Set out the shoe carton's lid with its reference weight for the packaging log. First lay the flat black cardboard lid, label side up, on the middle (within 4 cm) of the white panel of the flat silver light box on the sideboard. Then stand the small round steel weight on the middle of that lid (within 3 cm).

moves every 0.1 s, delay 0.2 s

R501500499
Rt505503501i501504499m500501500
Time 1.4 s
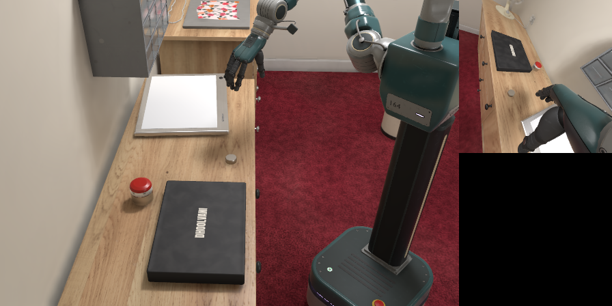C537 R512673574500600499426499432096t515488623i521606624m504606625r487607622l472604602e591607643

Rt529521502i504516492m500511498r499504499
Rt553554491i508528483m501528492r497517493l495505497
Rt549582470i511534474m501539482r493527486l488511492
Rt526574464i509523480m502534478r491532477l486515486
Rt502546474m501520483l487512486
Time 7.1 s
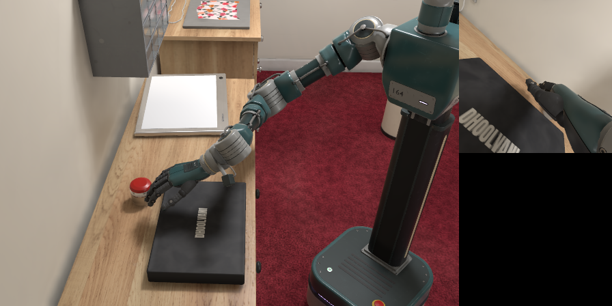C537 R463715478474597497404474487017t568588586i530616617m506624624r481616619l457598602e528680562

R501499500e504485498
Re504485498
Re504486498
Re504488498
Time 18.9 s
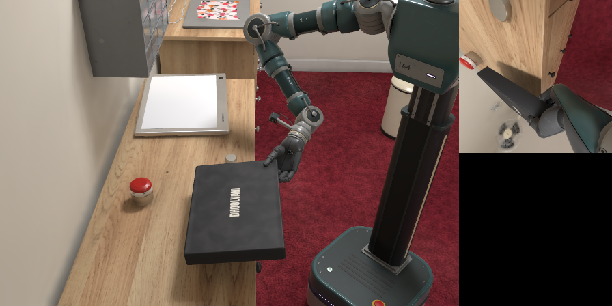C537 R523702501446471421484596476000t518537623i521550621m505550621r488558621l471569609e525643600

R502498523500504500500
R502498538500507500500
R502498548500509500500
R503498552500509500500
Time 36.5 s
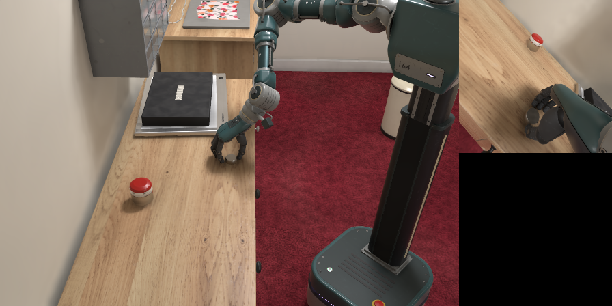C537 R498724542500600500402499478034t515522624i521571626m504571625r488571622l472572609e533633620

Rt500500499i500497499m501500500r500495500l501496500
R501500500t501510498i499495498m500500499r500496500l501497500
Rt502520496i499492498m500497499
Rt501514497i499494498m500497499
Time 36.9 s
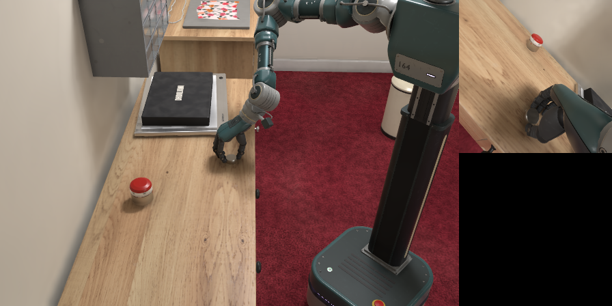C537 R498724542500600500402499478029t515522624i521567626m504566625r488563622l473564609e533633620

R501498500t501514497i500491498
R501494500m500496498
R501487500t501514496i500490497
R501476500t502516496i499488497m500495498r500499500l500499500
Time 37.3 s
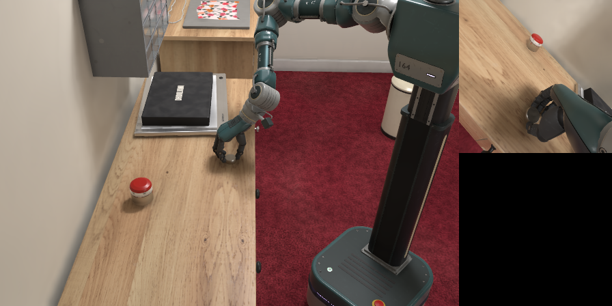C537 R498723542500600500402499478027t515525624i521568626m504566625r488561622l473563609e533633620

R502470500
R502478500t502518495i499487497m501494499
Rt502520495
Rt502521494i499486496
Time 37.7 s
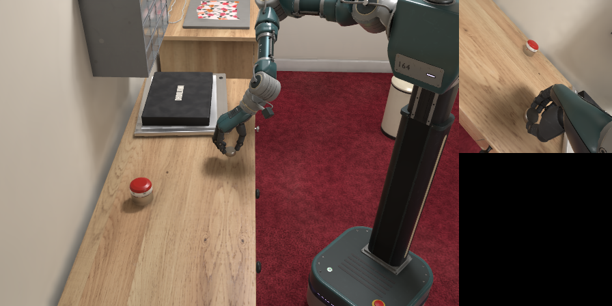C537 R498714542499600499402499478026t515526624i521567626m504565625r488560622l473562609e534628622

Rm500494498
hold
hold
hold
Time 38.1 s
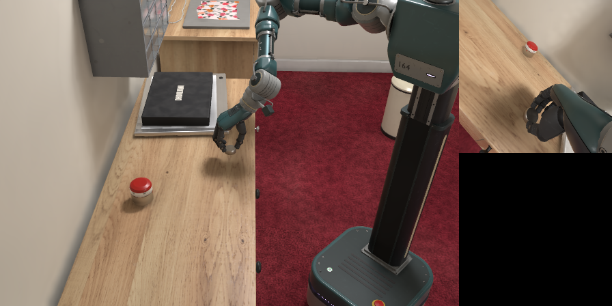C537 R498714542500600499402499478025t515526624i521568626m504565625r488560622l473562609e534628622

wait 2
R501491501
R500483504
R493477515
R485477528
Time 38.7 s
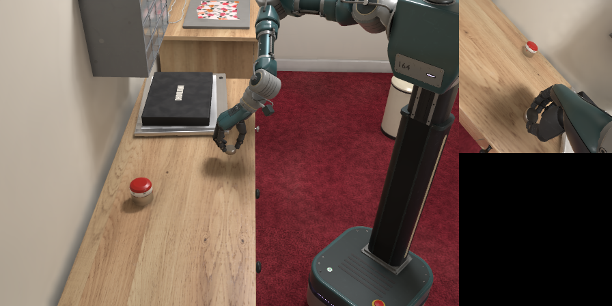C537 R498711543499600499402499478025t515526624i521568626m504565625r488560622l473562609e535626623

R479482538
R476490543
R475494545500501500500
R475495545
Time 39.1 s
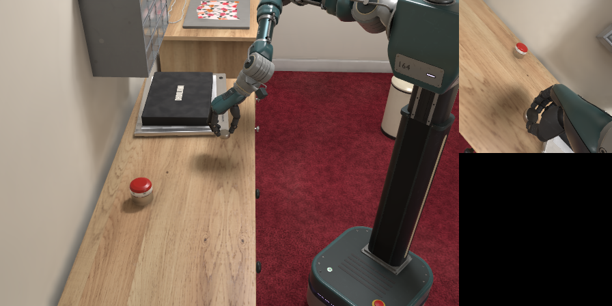C537 R491704555499600499402499478025t515526624i521568626m504565625r488560622l473562609e541613631

R475495545500503500500
R474496546500505500500
R474497546500507500500
R475498546500509500500
